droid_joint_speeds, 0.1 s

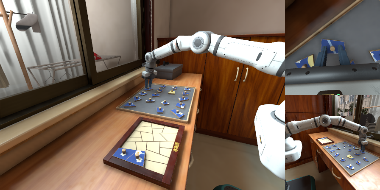R joints 16 71 39 0 60 4, 817 -219 39, 16 -5 -99, -35 -94 -1, 26. Torso joints 485. Camera 289 633 369, 53 -76 -37, -83 -56 -3

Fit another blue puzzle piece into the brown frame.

[0.00, 0.02, 0.03, 0.00, -0.05, 0.00, 0.76, 0.000]
